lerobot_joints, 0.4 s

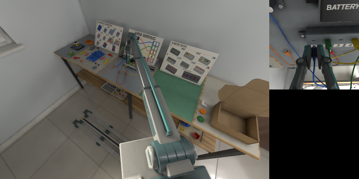R joints 0 91 263 280 17 -109 -134, 982 60 873, -31 29 -91, -68 -73 0, 12. Torso joints 579. Base. Camera 29 156 1561, 60 -11 -79, -19 -98 0
{"j1.pos": 0.3, "j2.pos": 90.6, "j3.pos": 263.2, "j4.pos": 279.5, "j5.pos": 17.5, "j6.pos": -108.7, "j7.pos": -134.4, "grip.pos": 12, "t1.pos": 578.8, "forward.pos": 0.0, "left.pos": 0.0, "turn_left.pos": 0.0}

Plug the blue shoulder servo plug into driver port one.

{"j1.pos": 0.3, "j2.pos": 90.3, "j3.pos": 263.9, "j4.pos": 280.1, "j5.pos": 17.5, "j6.pos": -108.5, "j7.pos": -134.6, "grip.pos": 0, "t1.pos": 578.8, "forward.pos": 0.1, "left.pos": 0.1, "turn_left.pos": 0.0}
